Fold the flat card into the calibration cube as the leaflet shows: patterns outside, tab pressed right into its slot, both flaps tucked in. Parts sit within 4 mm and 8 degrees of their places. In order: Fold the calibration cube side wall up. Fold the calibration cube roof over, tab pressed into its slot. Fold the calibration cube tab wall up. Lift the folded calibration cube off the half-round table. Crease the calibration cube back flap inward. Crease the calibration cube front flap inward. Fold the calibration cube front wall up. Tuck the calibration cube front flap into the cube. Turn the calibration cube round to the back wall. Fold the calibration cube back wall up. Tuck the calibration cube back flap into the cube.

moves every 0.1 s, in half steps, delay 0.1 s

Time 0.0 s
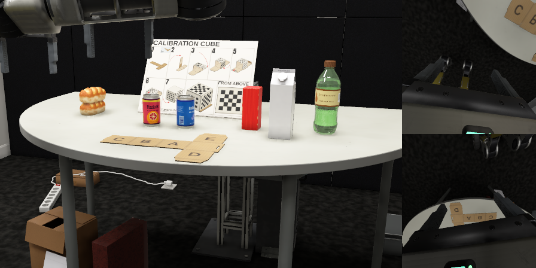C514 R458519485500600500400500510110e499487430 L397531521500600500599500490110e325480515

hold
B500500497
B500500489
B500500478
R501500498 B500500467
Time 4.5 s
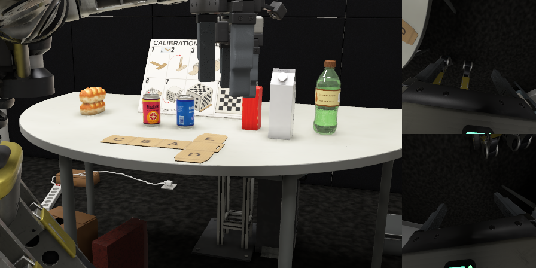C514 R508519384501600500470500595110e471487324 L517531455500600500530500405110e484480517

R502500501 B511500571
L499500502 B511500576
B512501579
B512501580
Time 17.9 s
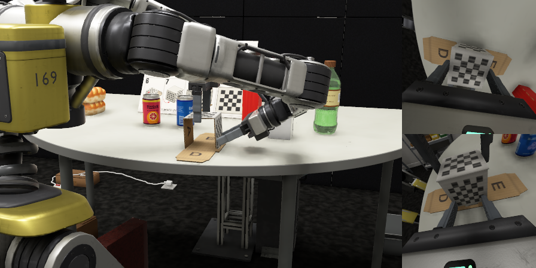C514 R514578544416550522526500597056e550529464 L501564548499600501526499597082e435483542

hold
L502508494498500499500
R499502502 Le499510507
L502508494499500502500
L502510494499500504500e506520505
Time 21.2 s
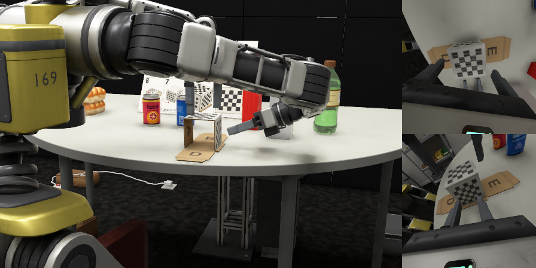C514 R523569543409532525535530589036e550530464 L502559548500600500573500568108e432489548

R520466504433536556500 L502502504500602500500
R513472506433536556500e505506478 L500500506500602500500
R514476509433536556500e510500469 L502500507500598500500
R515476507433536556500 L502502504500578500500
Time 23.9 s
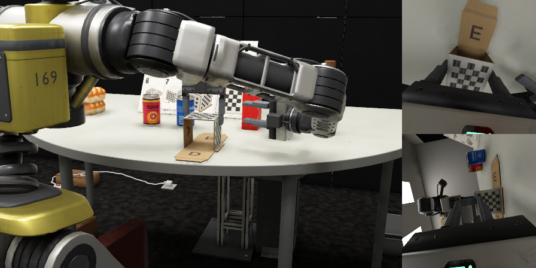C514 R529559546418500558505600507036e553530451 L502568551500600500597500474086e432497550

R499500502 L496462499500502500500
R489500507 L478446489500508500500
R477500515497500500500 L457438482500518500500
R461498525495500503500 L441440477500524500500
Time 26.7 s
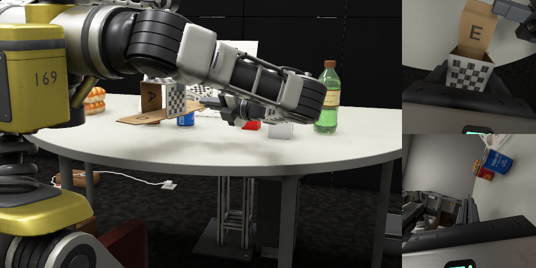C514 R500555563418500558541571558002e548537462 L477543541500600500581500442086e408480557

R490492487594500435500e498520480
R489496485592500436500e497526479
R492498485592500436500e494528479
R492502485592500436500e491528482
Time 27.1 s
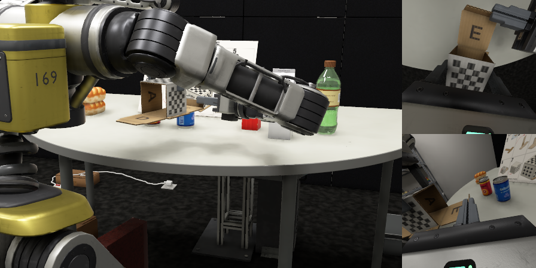C514 R498553560418500558558495581002e547542457 L478543541500600500581500442086e408481557

R492506488587500440500
R493506489575500448500
R497504495548500467500
R500502500515500492500
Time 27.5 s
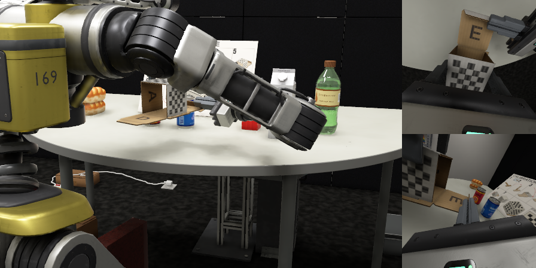C514 R496554558419500558545436563002e545547454 L478543541501600501582500442086e408480557

R503498505472500521500
R508494509436500545522
R511494515417500558500e513468519
R515496513417500558500
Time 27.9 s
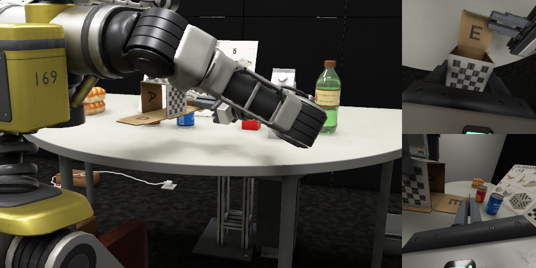C514 R498554560419500558557478579024e547543457 L477543541500600500581500442086e408480557

R528496495444500539500
R542500472471498520512
R551504446467496517500
R544508425451492524500 L500500503500498500500
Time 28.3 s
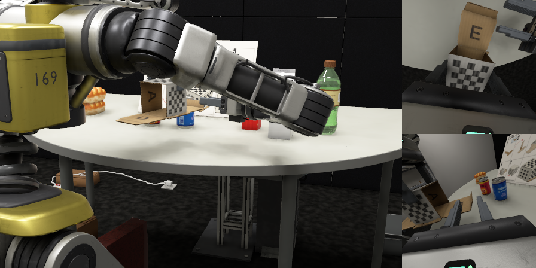C514 R506554554418501557556519581036e550538452 L478543541500600500581500442086e408480557

R511508418433486533500 L503500513500492500500
R476512420421482538500 L507500526500486500500
R456512422415480539500e513470475 L510500545500478500500
R455512420414480540500e511472481 L512500557500472500500
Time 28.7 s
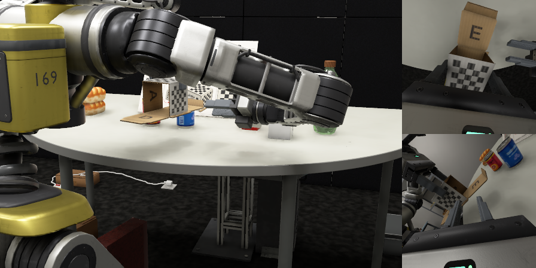C514 R503556537411507544535572560036e554532443 L479543546500600500587500451086e408481557

R456510422414480540500e508476484 L513500563500470500500
R452508426417480540500 L514500561502470501500
R429506451433484530500 L511500549502476501500
R407506477454488521500 L509500533500484500500
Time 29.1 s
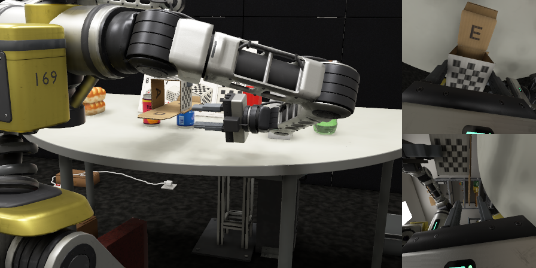C514 R491558522404502529505599510036e555529441 L482543558500600500595500470086e410483557

R413502498477494512500 L503500518501492498500
R438500508493498502500
R470500508
hold
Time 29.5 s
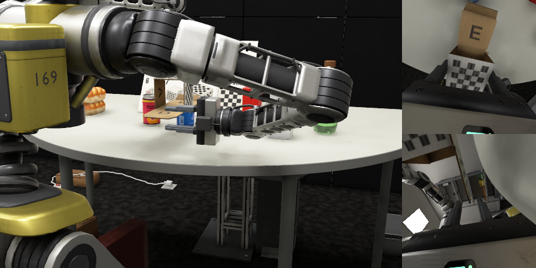C514 R477558523404500526500600500036e554531446 L482543561500600500596500473086e410483558

R500500500
hold
R500500500500500500464
hold
hold
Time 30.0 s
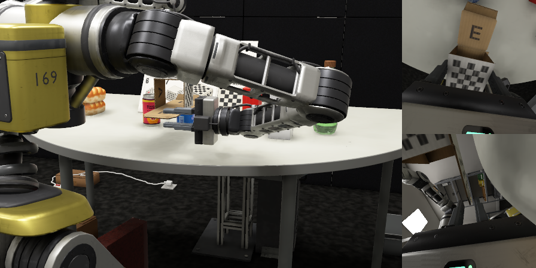C514 R477558523404500526500600500002e554531446 L482543561500600500596500473086e410483558

hold
R500500500496500502500
R500496500474500507500
R500490503447500513500
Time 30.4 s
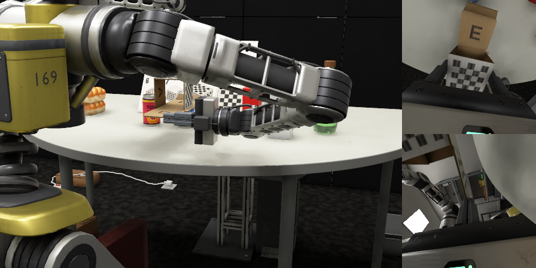C514 R477558523404500526498600492002e554531446 L482543561500600500596500473086e410483558

R502486504420500521500
R502486507402500527500e507464516
R504486511393500528500
R504488514392500527500
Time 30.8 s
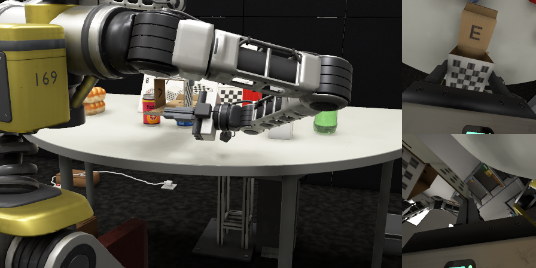C514 R478555524404500526481571432002e555524449 L482543561500600501596500473086e410483558

R504492517390500528500
R504496517390500528500
R506498518390500528500e497466531
R505502519393500528500e495466535
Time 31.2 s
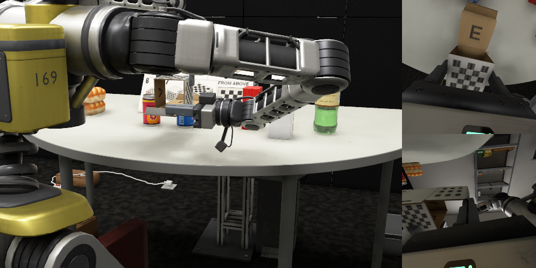C514 R479554528404500526474494404002e555518455 L482543561501600501596500473086e410483558

R504506517400500526500e493472533
R504508514411500522500 Le503494497
R502504510444500513500
R500500503485500503500
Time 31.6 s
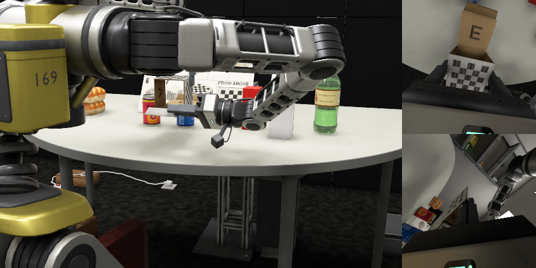C514 R480554531403499526480437425002e554513461 L482543561501600501596500474086e410482557

R498498496533500489500
R496496489573500478522
R494496485597500474500
R500496482598500473500 L500500500499500502500
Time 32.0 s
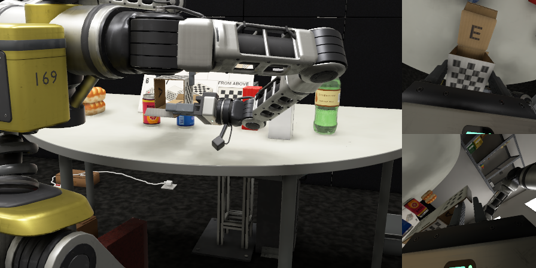C514 R479554529404500526474478406024e555517457 L482543561500600501596500473086e410482557

R521498481568500481500
R548500483535500490532 L500502500500496500500
R577504486530500492500 L497518495500478500500
R596510492544498485500e505498475 L493536489500454500500
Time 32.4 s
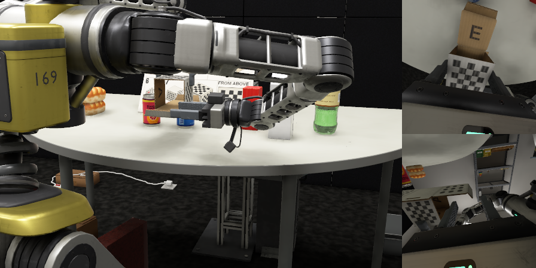C514 R489554525404500527474519405056e556519449 L482545560500600500598500480086e410483557

R593518507563496477500e500504497 L490542487500426500500
R580522523578494472500e495514519 L489538485500406500500
R568524531584494468500 L490526484500396500500
R564526533585494467500 L492514485500394500500
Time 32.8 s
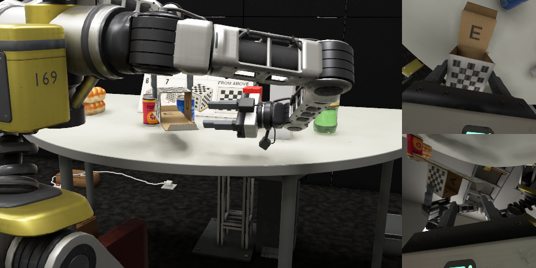C514 R507558528403506525486569429056e556521451 L480553557500600500590500543086e409482557

R562526539587494468500 L492508488500394500500e498476490
R551528548584492468500 L491508489500398500500
R514530561573492469500 L493506489500418500500
R476528569556492474500 L495506493500442500500
